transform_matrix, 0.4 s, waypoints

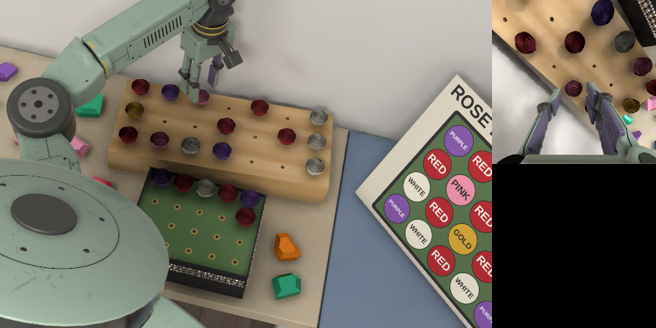R 782 207 112, 0 0 -100, -95 32 0, 42. Base. Camera -137 -300 1261, 56 23 -79, 54 -83 13
matrix: -0.317 -0.948 -0.004 0.782 -0.948 0.318 -0.005 0.207 0.006 0.002 -1.000 0.112; gripper: 0.042
base: 0.000 0.000 0.000

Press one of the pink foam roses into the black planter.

matrix: -0.318 -0.948 0.002 0.782 -0.948 0.318 0.000 0.207 0.000 -0.002 -1.000 0.103
